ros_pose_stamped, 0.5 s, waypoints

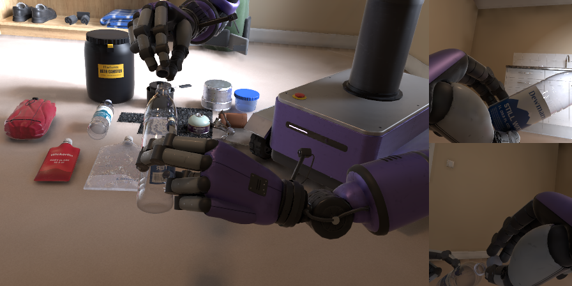R 813 -171 457, 58 62 -54, 72 -6 70, 18, tips 26 56 218, 42 98 219, 11 102 219, -18 75 98, -39 73 89. L 963 13 315, 33 -90 -29, -68 -1 -73, 61, tips 27 -39 217, 41 -126 219, 11 -126 218, -18 -76 98, -39 -73 89. Camera 1433 587 755, -65 -61 -45, -70 71 7
right_pose: {position: {x: 0.8126, y: -0.1710, z: 0.4569}, orientation: {x: 0.549, y: 0.683, z: 0.480, w: 0.036}}
right_gripper: {position: 0.0177}
right_thumb: {thumb_x: 0.0262, thumb_y: 0.0563, thumb_z: 0.2181}
right_index: {index_x: 0.0424, index_y: 0.0982, index_z: 0.2193}
right_middle: {middle_x: 0.0106, middle_y: 0.1021, middle_z: 0.2194}
right_ring: {ring_x: -0.0178, ring_y: 0.0749, ring_z: 0.0978}
right_little: {little_x: -0.0388, little_y: 0.0734, little_z: 0.0891}
left_pose: {position: {x: 0.9625, y: 0.0128, z: 0.3151}, orientation: {x: 0.404, y: -0.695, z: 0.586, w: 0.099}}
left_gripper: {position: 0.0607}
left_thumb: {thumb_x: 0.0270, thumb_y: -0.0392, thumb_z: 0.2171}
left_index: {index_x: 0.0412, index_y: -0.1259, index_z: 0.2191}
left_middle: {middle_x: 0.0109, middle_y: -0.1264, middle_z: 0.2180}
left_ring: {ring_x: -0.0179, ring_y: -0.0755, ring_z: 0.0980}
left_little: {little_x: -0.0389, little_y: -0.0731, little_z: 0.0889}

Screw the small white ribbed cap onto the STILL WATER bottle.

right_pose: {position: {x: 0.8115, y: -0.1721, z: 0.4578}, orientation: {x: 0.208, y: 0.848, z: 0.429, w: 0.231}}
right_gripper: {position: 0.0026}
right_thumb: {thumb_x: 0.0298, thumb_y: 0.0926, thumb_z: 0.2057}
right_index: {index_x: 0.0380, index_y: 0.0819, index_z: 0.2130}
right_middle: {middle_x: 0.0099, middle_y: 0.0863, middle_z: 0.2123}
right_ring: {ring_x: -0.0174, ring_y: 0.0748, ring_z: 0.0976}
right_little: {little_x: -0.0378, little_y: 0.0727, little_z: 0.0893}
left_pose: {position: {x: 0.9624, y: 0.0128, z: 0.3150}, orientation: {x: 0.404, y: -0.695, z: 0.587, w: 0.100}}
left_gripper: {position: 0.0461}
left_thumb: {thumb_x: 0.0304, thumb_y: -0.0693, thumb_z: 0.2100}
left_index: {index_x: 0.0393, index_y: -0.1084, index_z: 0.2153}
left_middle: {middle_x: 0.0100, middle_y: -0.1143, middle_z: 0.2149}
left_ring: {ring_x: -0.0183, ring_y: -0.0761, ring_z: 0.0975}
left_little: {little_x: -0.0380, little_y: -0.0730, little_z: 0.0890}
